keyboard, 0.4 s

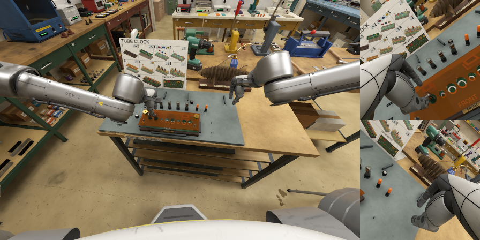R 243 389 453, 0 100 0, -6 0 100, 10, tips 15 32 134, 17 70 135, 7 47 80, -11 43 71. L -123 438 428, 2 100 1, -11 1 -99, 16, tips 15 -28 134, 16 -73 135, 7 -47 77, -11 -44 68. Base. Head -4 50. Camera 557, 0 77 64, 100 0 0

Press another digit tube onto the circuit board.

L> d9 f1 w78 k1 x1 middle 0 0 2
